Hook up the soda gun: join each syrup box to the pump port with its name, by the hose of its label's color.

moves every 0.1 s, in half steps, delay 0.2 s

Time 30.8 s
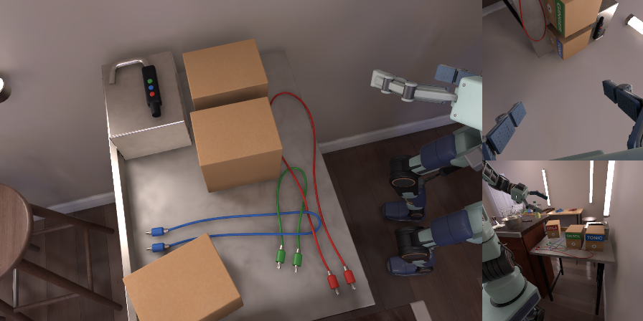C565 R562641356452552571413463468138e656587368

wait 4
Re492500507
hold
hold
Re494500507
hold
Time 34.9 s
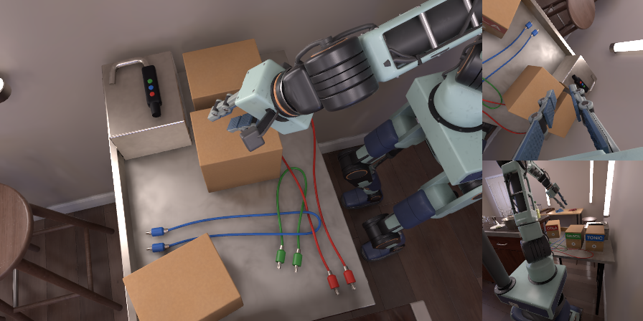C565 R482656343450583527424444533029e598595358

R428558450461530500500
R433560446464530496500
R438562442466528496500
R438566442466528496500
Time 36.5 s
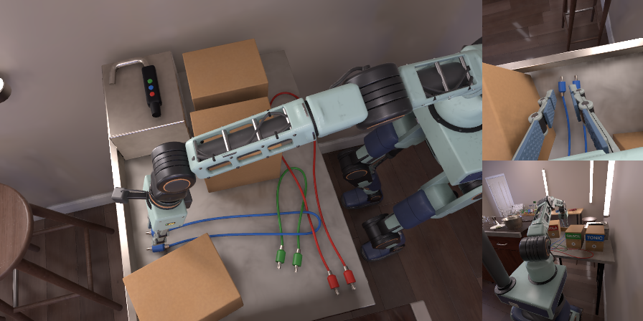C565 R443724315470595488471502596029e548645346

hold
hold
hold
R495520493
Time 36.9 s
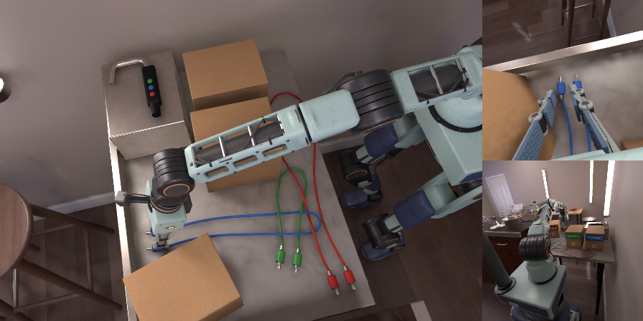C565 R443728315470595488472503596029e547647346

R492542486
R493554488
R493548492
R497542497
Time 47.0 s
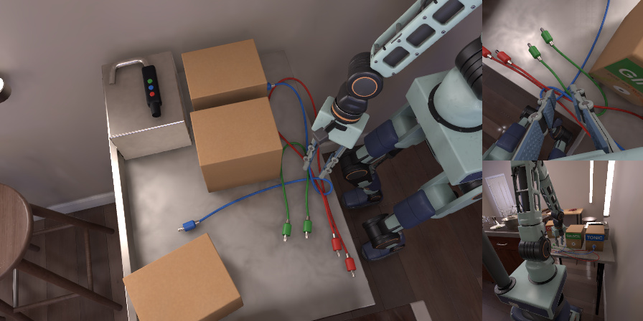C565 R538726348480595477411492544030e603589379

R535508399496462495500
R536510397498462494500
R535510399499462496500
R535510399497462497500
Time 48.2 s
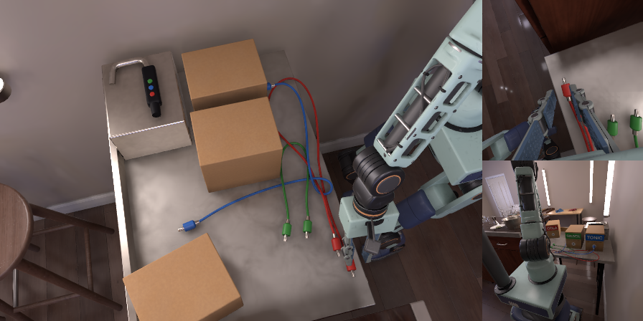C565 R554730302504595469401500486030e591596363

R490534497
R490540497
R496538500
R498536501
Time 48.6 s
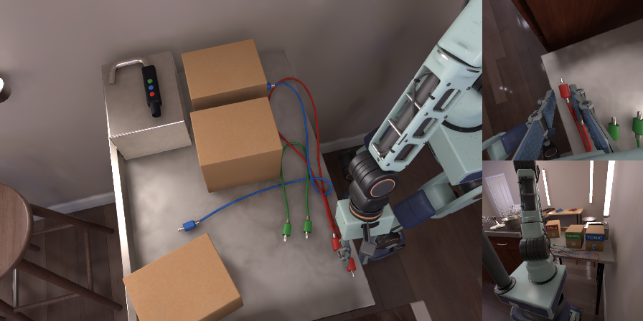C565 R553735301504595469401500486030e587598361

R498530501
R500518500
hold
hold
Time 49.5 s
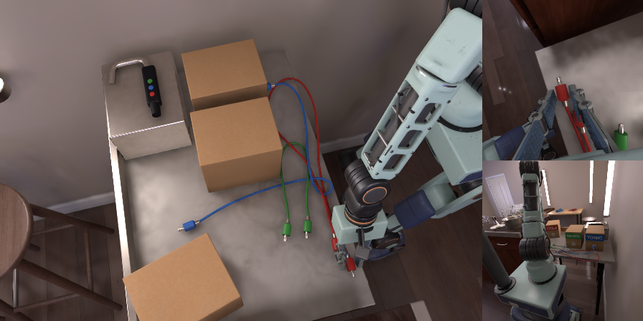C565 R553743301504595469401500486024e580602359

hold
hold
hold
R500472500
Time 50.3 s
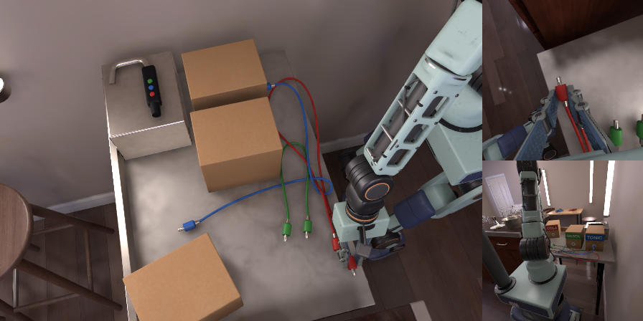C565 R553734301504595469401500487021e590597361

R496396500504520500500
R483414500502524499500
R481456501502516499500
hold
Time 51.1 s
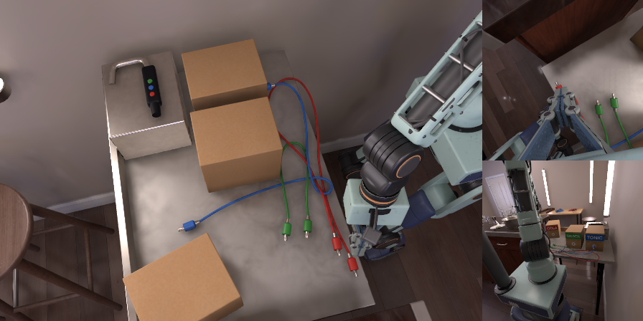C565 R550709301499596472400500505000e604590369

R511552500500484500500
R515574499500478500500
R515578499498474501500
R513568501497476499500
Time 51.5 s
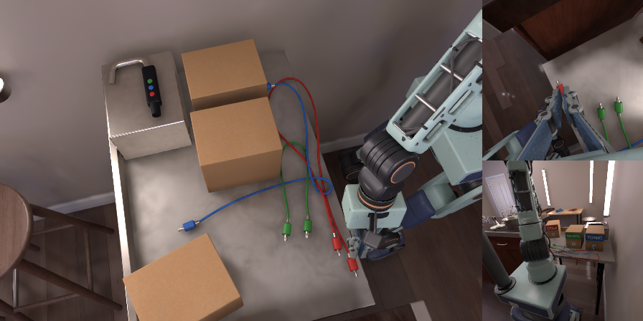C565 R552717301501596472400500497012e601592367

R509550501500484500500
R506526500500492500500
hold
hold
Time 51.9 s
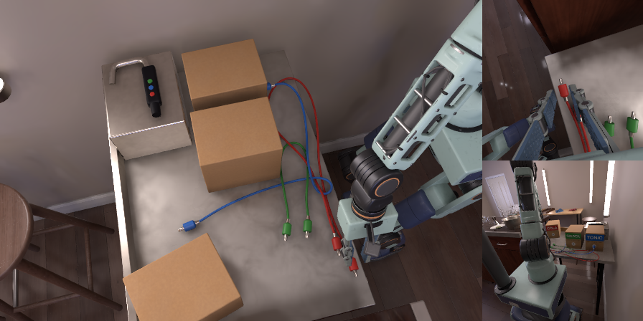C565 R554731301506596471402500481029e591596361

hold
R499516503
R497534503
R496542501
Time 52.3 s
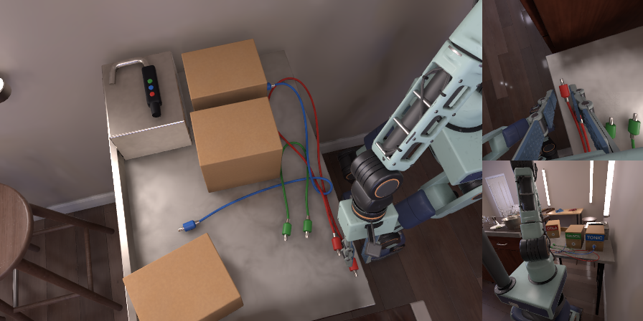C565 R554732301506596471402500481029e590597361

R500538500
R502534499
R500528500
R500518500
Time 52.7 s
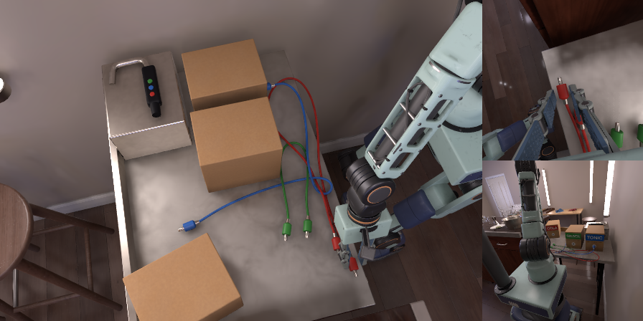C565 R554740301506596471402500481029e583601358

hold
hold
R500500500500500500471
hold
hold
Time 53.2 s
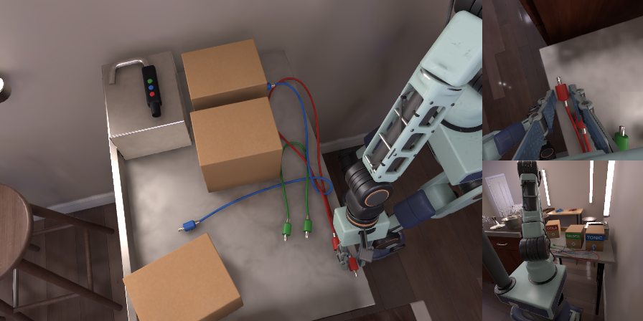C565 R554743301506596471402500481029e582602357

hold
hold
hold
hold
hold
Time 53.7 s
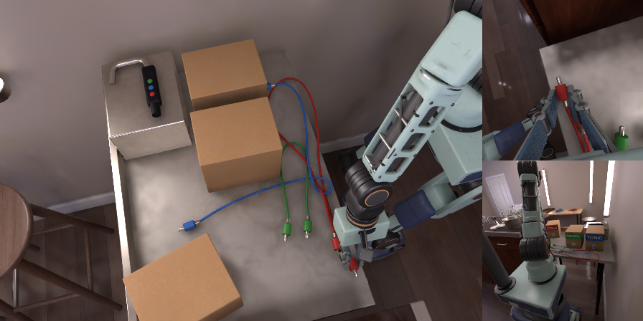C565 R554743301506596471402500481020e582602357

hold
hold
R500472500
R500442500501502502500
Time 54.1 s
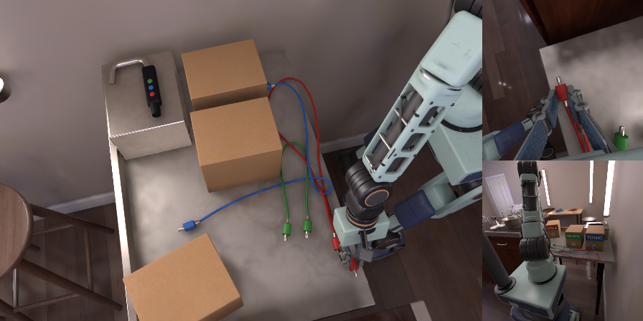C565 R554743301506596471402500481019e582602357

R500418500501508502500
R499406498502514499500
R497398499502518499500
R491396499502524499500
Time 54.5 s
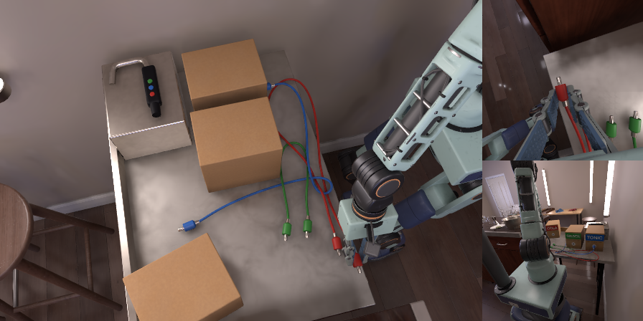C565 R554726301503596471401500487019e594594363

R470402501502534499500
R445418502500542500500
R420450503500548500500
R401482503500550500500
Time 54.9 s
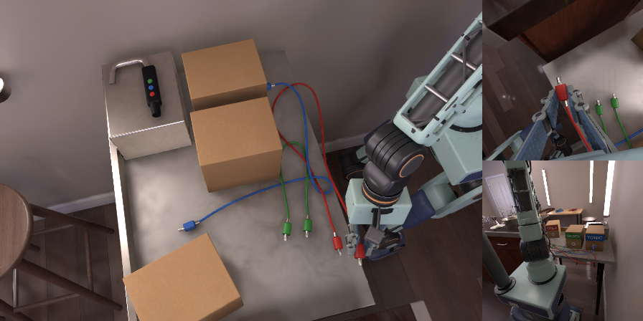C565 R547705302496596472401500512019e605590370

R392508502498552501500
R393524504498552501500
R399540504498552501500e453530449
R406554501498552501500e452536441
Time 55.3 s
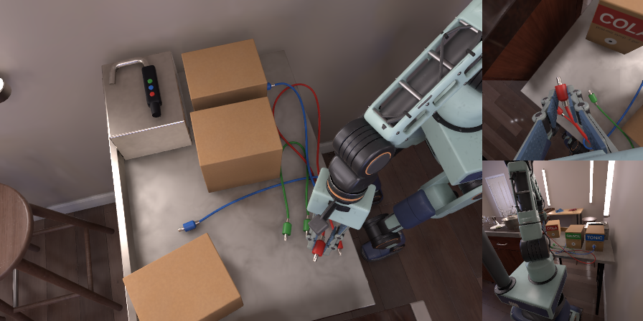C565 R528704302488596475411500545019e600592366

R421572496498548501500
R434584495498546501500
R445586495497542499500
R452578492497534499500
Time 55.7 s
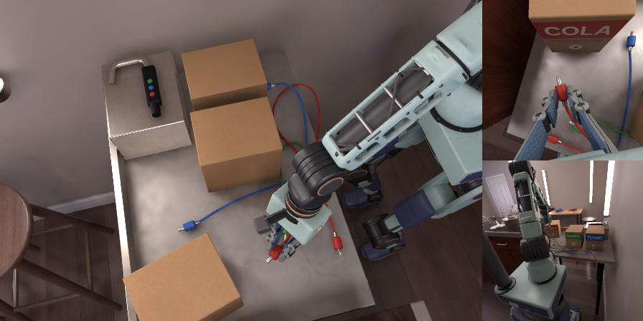C565 R507720302479596481437502578019e585603350

R460556490500522500500
R465532487500512500500
R481514490
hold
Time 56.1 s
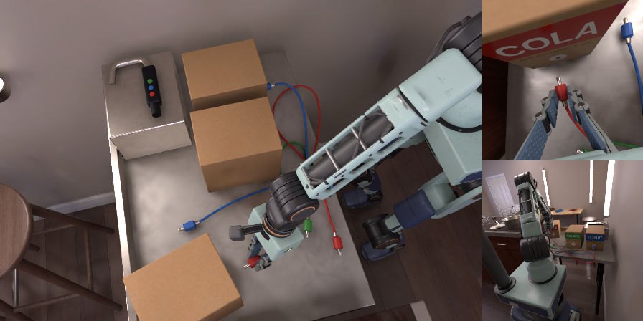C565 R497732300478596485452503588019e577613342

hold
hold
R487500501
R475498501
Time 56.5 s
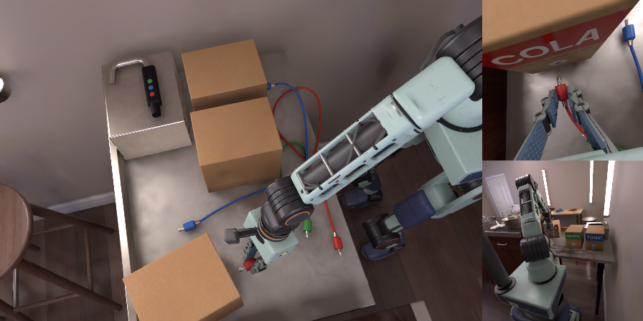C565 R497733300477596485453503588019e576613341

R475500497
R480500493
R484500491499500503500
R484500491
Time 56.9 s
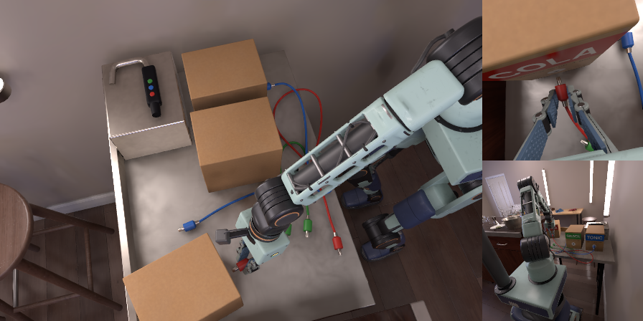C565 R492733299477596485452503588019e574616341

R484500491
R479498489
R466496483
R455494478
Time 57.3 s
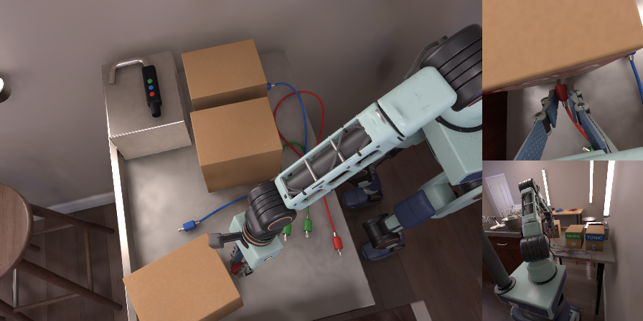C565 R489733297478596485452503588019e571619340

R461494481
R468492484
hold
hold
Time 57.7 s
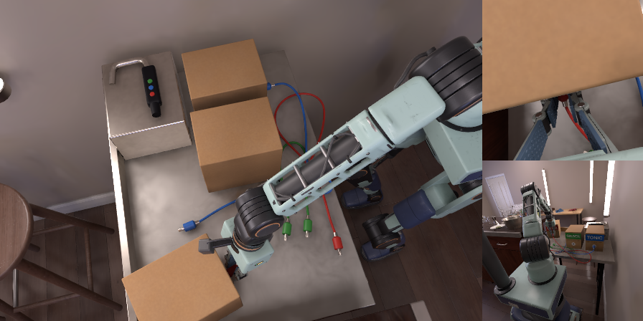C565 R486733296480597486452503588019e569622338

R474492488
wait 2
R484494491
R493498494
R499500496
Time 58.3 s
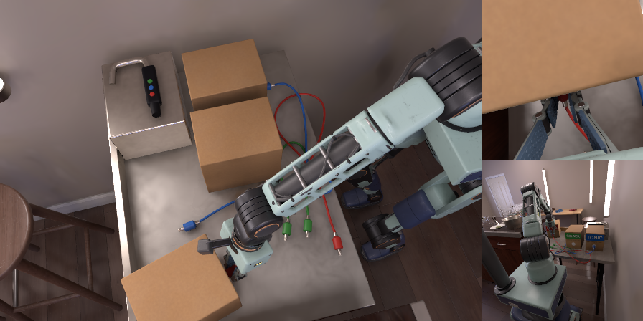C565 R486733296480597486452503588019e569622338

R506502498
R506502500
hold
hold
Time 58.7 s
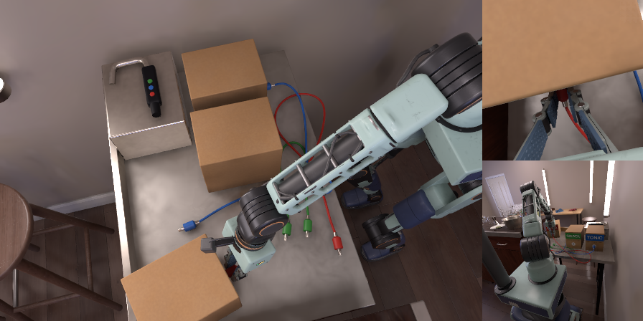C565 R486733296477596485453503588019e570620339

R506500500499500498510
hold
hold
hold
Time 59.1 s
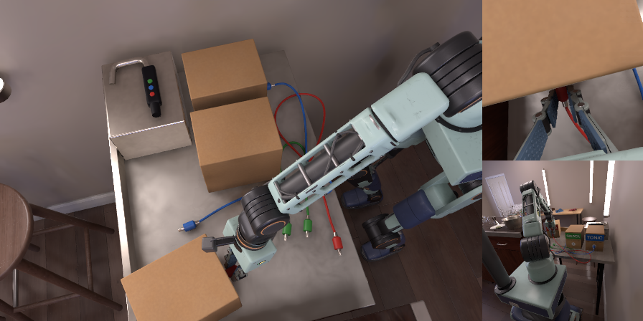C565 R487733296477596484453503588026e570620339

R501492502
R507470506
R522454518500492500500
R543458535503474501500
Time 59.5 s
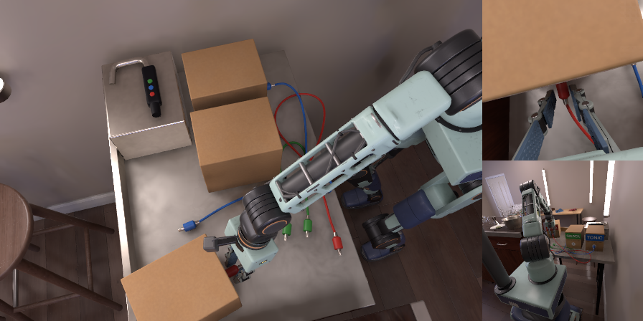C565 R487730296477596484453503588030e572618340

R555474550503458501500
R562486556502450499500
R565496559504446499500e516460560
R567504558504444499500
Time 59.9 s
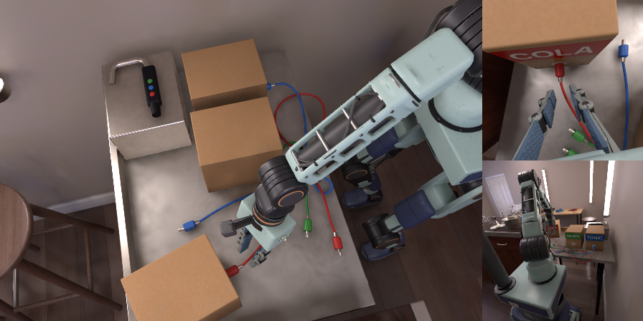C565 R497724304480596480434502575030e576609349

R564510555502446499500
R557522553502450499500
R550528547503454501500
R536528533502464499500
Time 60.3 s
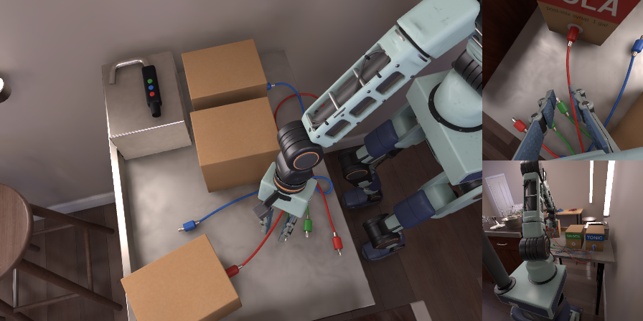C565 R513726318490596475408500538030e579601365

R525522521502474499500
R512512510
hold
hold
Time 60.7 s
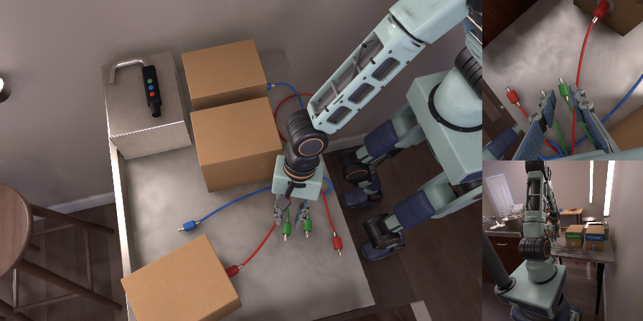C565 R518731324494596474402499519030e578600369

R497500499
R499508496
R498524490502498499500
R497536486
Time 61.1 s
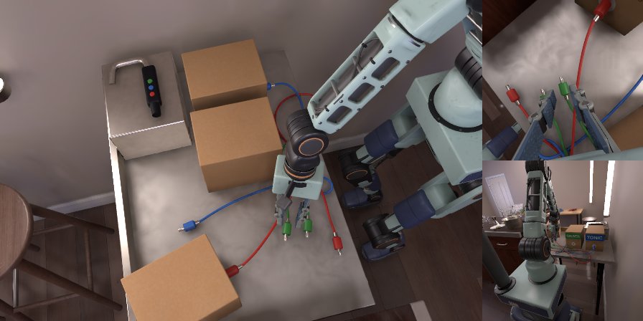C565 R518731323495596474402500519030e577601369

R498542490
R500538500
R503534507
R502524510
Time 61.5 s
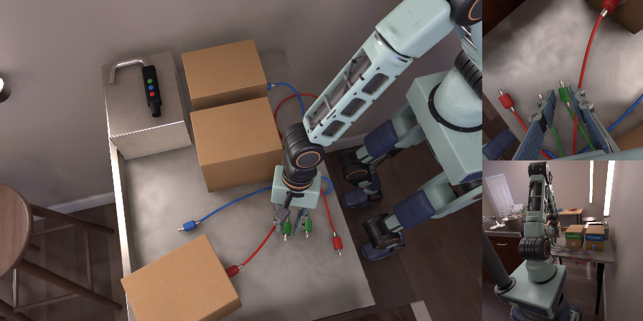C565 R518740322495597475402500518030e572605366

R500512506
hold
hold
R500500500500500500471
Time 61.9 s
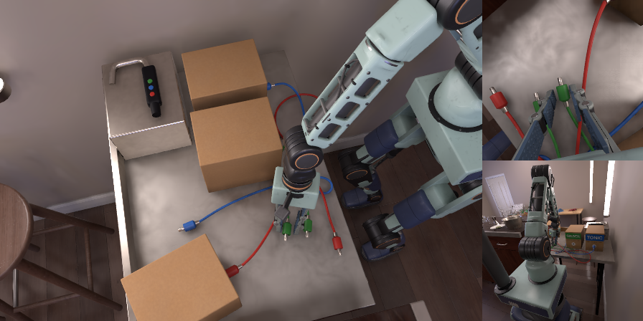C565 R518743323495597475402500518030e570606367

hold
hold
hold
hold
hold
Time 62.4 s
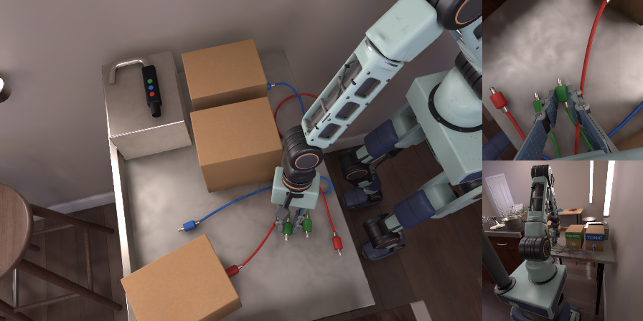C565 R518743323495597475402500518020e570606367

hold
hold
R501478491
R505454479
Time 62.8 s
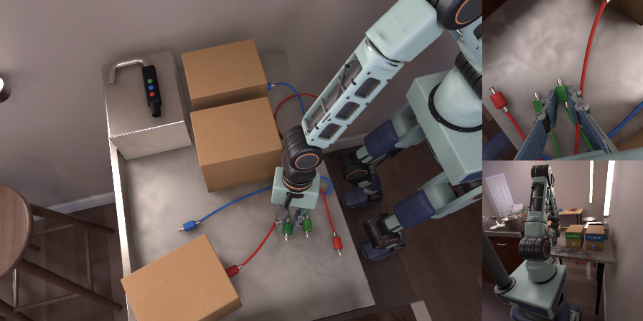C565 R518743323495597475402500518020e570606367

R508442459
R510446441
R510444426
R512440423500502500500
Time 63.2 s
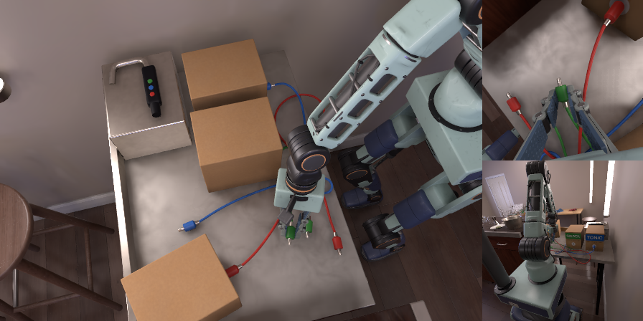C565 R520732315495597475402500518020e577602364

R511430432500506500500
R507418444500510500500
R503410463502514499500
R500406477501516497500
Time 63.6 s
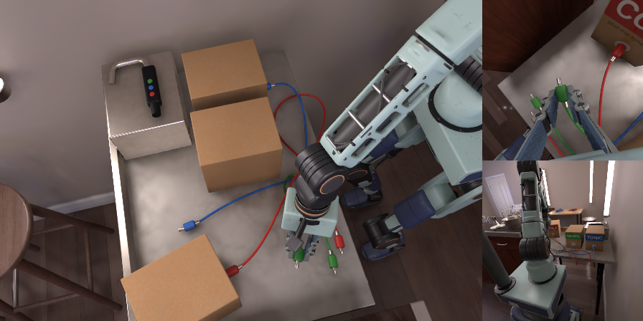C565 R522719301494597476402500521020e583600360

R498406488501516497500
R497410493502516499500
R500430494504512499500
R499452496502510499500
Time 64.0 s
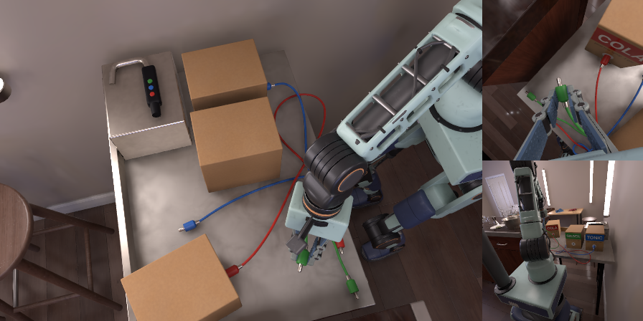C565 R521695296492597478406500535020e592595362

R499474496
R500492500
hold
hold
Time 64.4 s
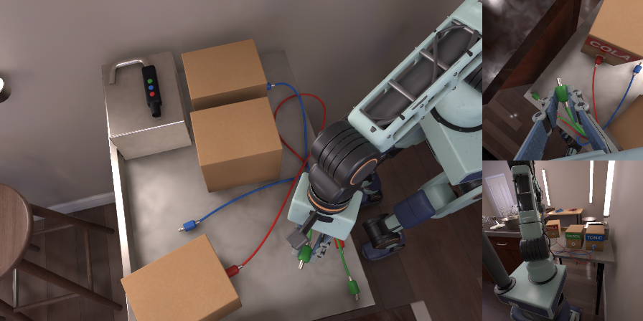C565 R521689295491597479408500539020e594595362

R500500500502500499500
hold
hold
hold
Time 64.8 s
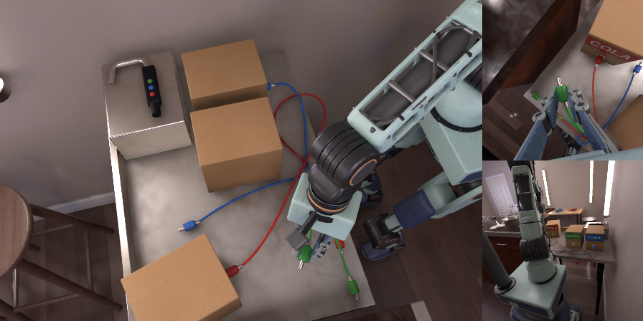C565 R521689295491598480408500539020e594595362

R487500511500514500500
R471500524500530500500
R458500535500542500500
R452500544500550500500e502502493
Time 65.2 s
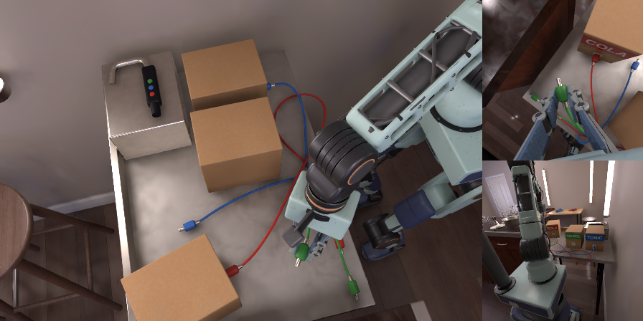C565 R518689298489598481413500549020e593595362

R456502549500554500500
R464506552500556500500
R474512557502556499500
R485514561502556499500
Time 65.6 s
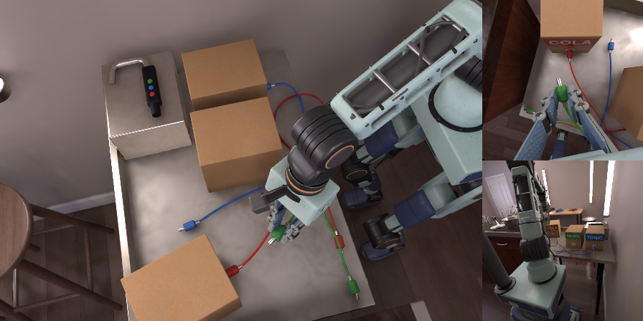C565 R509690308483598486439501579020e593595361

R498520567502554499500
R510524571501554497500
R519534574501552497500
R529542577501550497500
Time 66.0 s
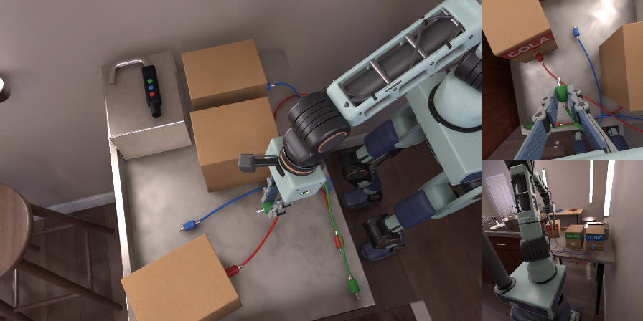C565 R508694323480598495477500597020e596594362

R540552572500540496500
R550558564500526496500
R555564556502516495500
R557564549
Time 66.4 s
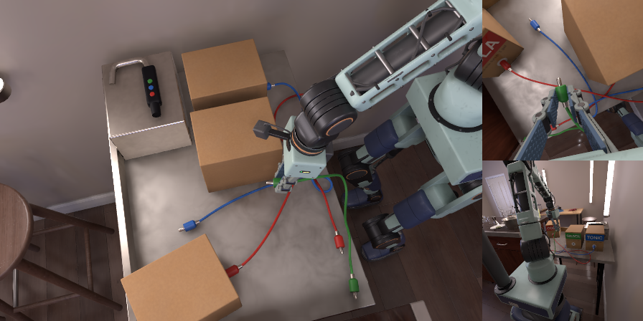C565 R516705339482598501507500600020e600592366

R552568553501498497500
R543566563499492498500
R528558573500488500500
R512550583501482504500
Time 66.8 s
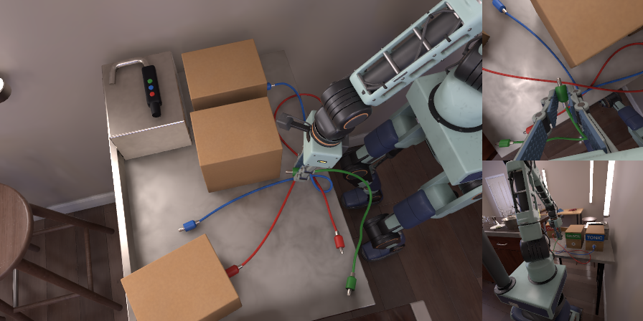C565 R527718349483599502508500600020e601591368

R501544587503476507500
R496538585504472509500
R491528566504474511500
R489520545505478509500
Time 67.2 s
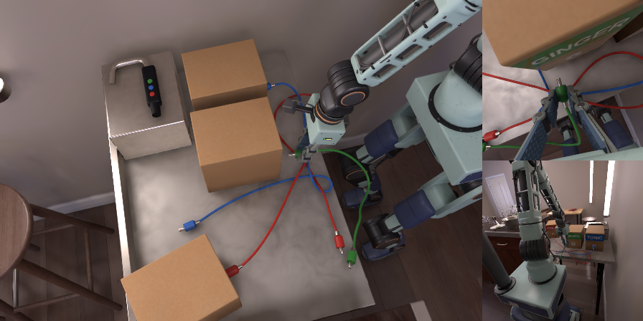C565 R529729367479598499493499600020e598591373

R493512522504488505500
R498504507
hold
hold
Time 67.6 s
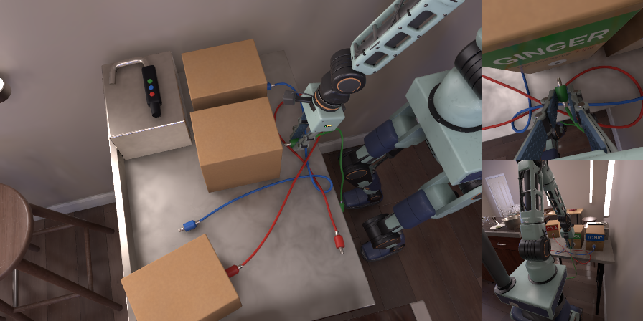C565 R527733376474597499481496598020e594592378

hold
hold
hold
hold
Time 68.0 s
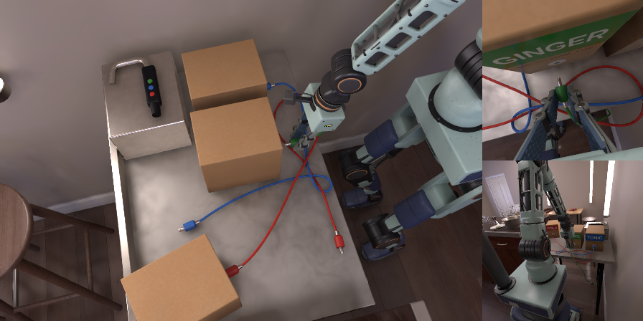C565 R527733376474597499481496598020e594592377

hold
hold
hold
hold
